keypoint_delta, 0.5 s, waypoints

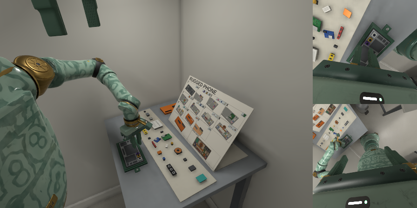R -121 6 277, 0 100 0, -5 0 -100, 110. L -137 531 563, 0 100 -1, -70 -1 -71, 20. Base. Camera 603, -4 50 87, 100 8 0

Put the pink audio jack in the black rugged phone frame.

R500500500 L489489599519499490480499512 B500500500
